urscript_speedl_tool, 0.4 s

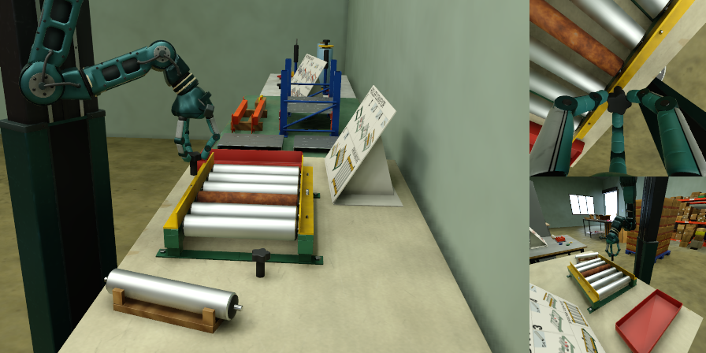R -170 373 1278, -1 100 -2, -100 -1 -2, 31, tips 0 -25 152, 21 12 153, -19 11 152. Base. Camera 551, 0 32 95, 100 -1 0

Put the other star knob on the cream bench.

speedl(in_tool([0.186, -0.069, -0.017, -0.05, 0.07, 1.16]), a=5)
rq_move(228)
set_thumb([0.000, 0.008, -0.005])
set_index([-0.010, -0.006, -0.008])
set_middle([0.010, -0.004, -0.006])
set_base([0.000, 0.000, 0.000])
